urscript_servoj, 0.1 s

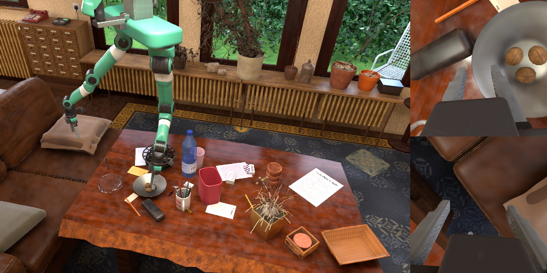R joints 30 35 20 0 -55 -30, 327 -387 135, 0 0 -100, 0 -100 0, 80. L joints 45 -20 83 12 -47 -71, 160 308 104, 31 10 -95, -31 -93 -19, 34. Torso joints 431. Base. Camera 803 1467 1417, -53 -61 -59, -77 63 5
servoj([0.5198, 0.6168, 0.3515, 0.0009, -0.9684, -0.5204]) # right
rq_move(0) # right
servoj([0.7828, -0.3552, 1.4517, 0.2063, -0.8135, -1.2473]) # left
rq_move(145) # left
set_torso([0.431])
set_base([0.000, 0.000, 0.0000])

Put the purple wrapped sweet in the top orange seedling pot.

servoj([0.5193, 0.6165, 0.3521, -0.0001, -0.9684, -0.5193]) # right
servoj([1.0751, -0.3358, 1.3865, 0.1544, -0.8576, -1.3275]) # left
set_base([0.000, 0.000, 0.0002])
